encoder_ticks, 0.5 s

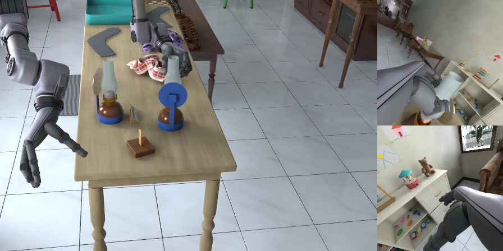R joints -6 -1 95 154 40 -75, 521 -189 266, 70 36 -62, 32 -93 -17, 96, tips 15 -12 123, 26 105 124, 5 106 125, -16 106 122, -40 102 103. L joints -53 1 70 7 57 72, 55 275 211, 77 -51 -38, -57 -82 -5, 36, tips 15 -21 124, 23 -71 125, 5 -74 125, -12 -42 56, -28 -40 51. Torso joints 760. Base. Camera 1334 -275 889, -76 37 -54, 40 91 6
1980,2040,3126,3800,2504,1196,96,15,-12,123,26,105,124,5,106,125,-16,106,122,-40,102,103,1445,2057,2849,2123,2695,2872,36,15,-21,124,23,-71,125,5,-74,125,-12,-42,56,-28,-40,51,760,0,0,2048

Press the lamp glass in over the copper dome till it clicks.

1980,2039,3126,3800,2503,1196,96,15,-12,123,26,105,124,5,106,125,-16,106,122,-40,102,103,1449,2056,2849,2124,2669,2869,21,19,-60,109,21,-51,119,5,-53,117,-12,-42,56,-27,-40,51,760,0,0,2048
